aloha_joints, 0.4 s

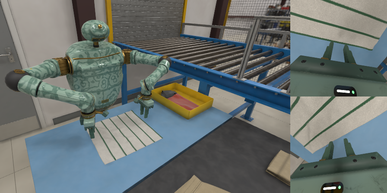R joints 113 47 -117 110 -109 81 -29, 464 -223 68, -4 4 -100, 91 -41 -6, 33. L joints 102 31 -103 101 -115 90 -48, 481 112 68, -5 -5 -100, -100 3 5, 33. Torso joints 263. Base. Camera 1167 -438 655, -69 56 -46, 62 79 3
[1.780, 0.535, -1.806, 1.766, -1.999, 1.573, -0.846, 0.30, 1.965, 0.826, -2.050, 1.925, -1.894, 1.421, -0.511, 0.30, 0.263, 0.000, 0.000, 0.000]

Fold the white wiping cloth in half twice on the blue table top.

[1.726, 0.331, -1.736, 1.191, -1.958, 1.573, -0.702, 0.27, 1.881, 0.658, -1.972, 1.448, -1.794, 1.408, -0.515, 0.28, 0.262, 0.000, 0.000, 0.000]
